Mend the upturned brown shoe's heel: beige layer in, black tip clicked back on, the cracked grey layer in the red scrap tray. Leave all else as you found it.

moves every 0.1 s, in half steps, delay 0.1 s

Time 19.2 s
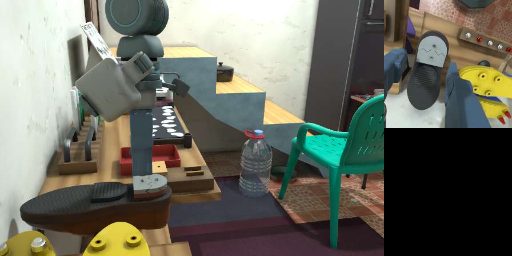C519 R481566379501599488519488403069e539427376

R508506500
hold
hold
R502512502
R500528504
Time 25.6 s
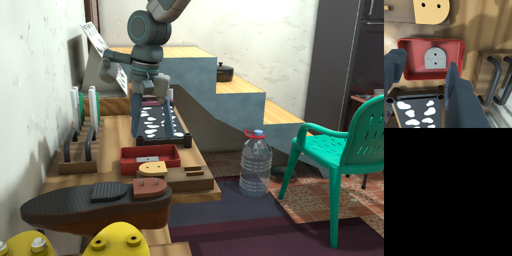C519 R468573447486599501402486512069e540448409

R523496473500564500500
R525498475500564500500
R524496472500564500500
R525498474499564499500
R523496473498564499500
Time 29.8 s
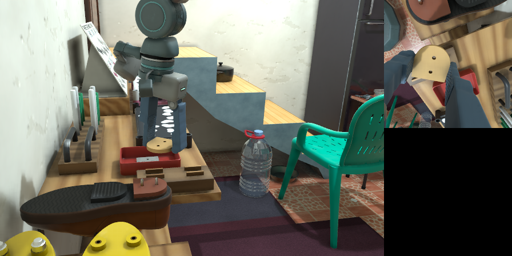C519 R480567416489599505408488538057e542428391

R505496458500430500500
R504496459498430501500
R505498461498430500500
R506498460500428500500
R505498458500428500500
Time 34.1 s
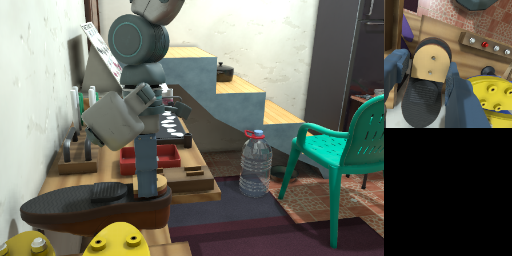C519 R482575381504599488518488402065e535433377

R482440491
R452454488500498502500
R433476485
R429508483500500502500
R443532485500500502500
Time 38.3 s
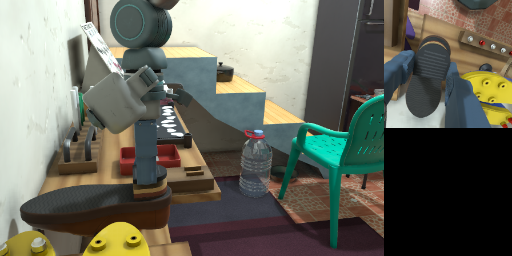C519 R482570381501599489520488403056e537429377

R502508500
R502508500
R502508500
R502508500
R502508500
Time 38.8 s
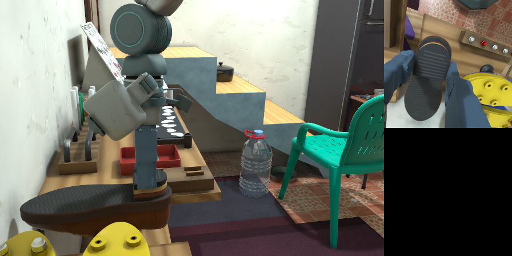C519 R482572381502599489519489403056e536431377

hold
hold
R502512500
R502520500
R502524500
R502528498
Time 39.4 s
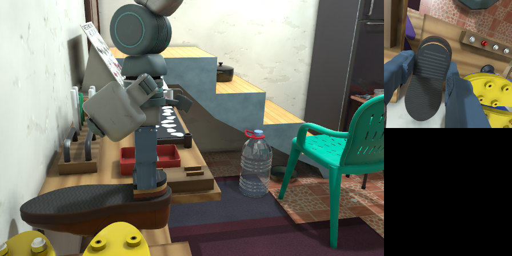C519 R482572381502599490519490402056e536432377

R502530498
R502528500
hold
hold
R502514500
R502502500
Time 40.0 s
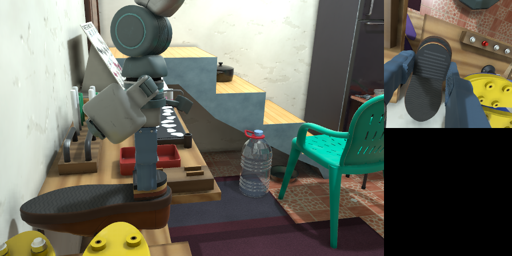C519 R482572381501600490519490402056e536432377

R502496500
R502494500
R502492500
hold
hold
R502492500498500500510
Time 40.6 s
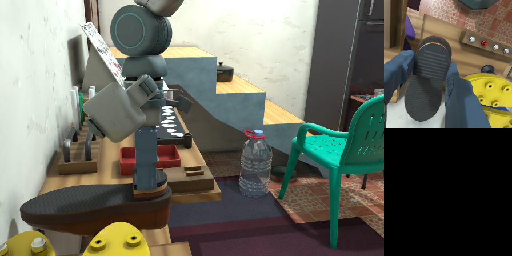C519 R482572381501599489519489402056e536431377

R502492500498500500508
hold
hold
R502486500498500500504
R504468498
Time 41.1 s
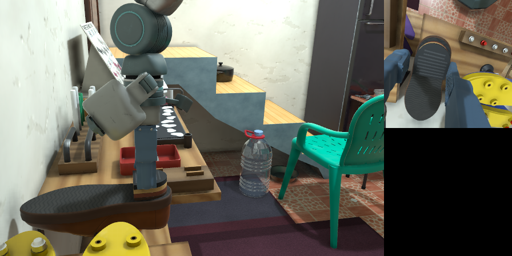C519 R482572381502599488519488403064e536431377

R508450498500500500526
R514438499
R528436503
R554440510
R573452515
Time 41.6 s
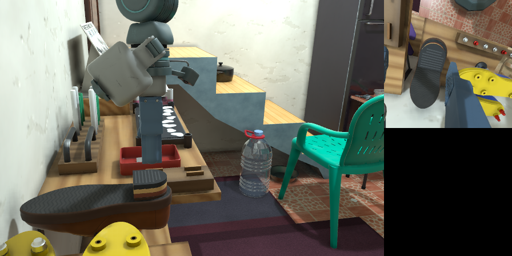C519 R485559381501599488519488403090e542422377

R581466518
R575480515
R560486513
R538490508
R518494503
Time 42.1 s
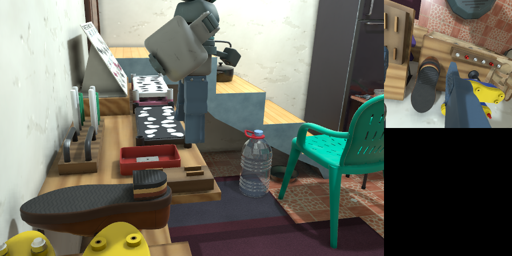C519 R503552385501599488519488403090e553410379

hold
hold
hold
hold
hold
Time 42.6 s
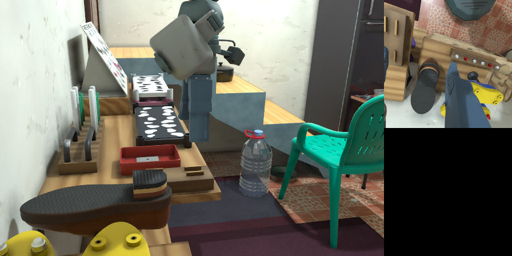C519 R504552385502599488519488403090e554409379

hold
hold
hold
hold
hold
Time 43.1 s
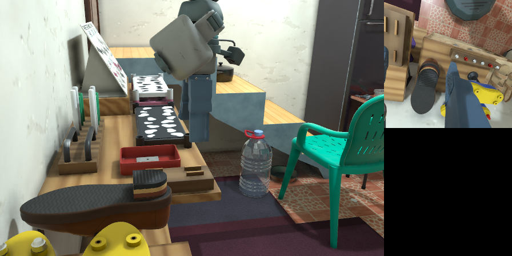C519 R504552385502599488519488403090e554409379

done
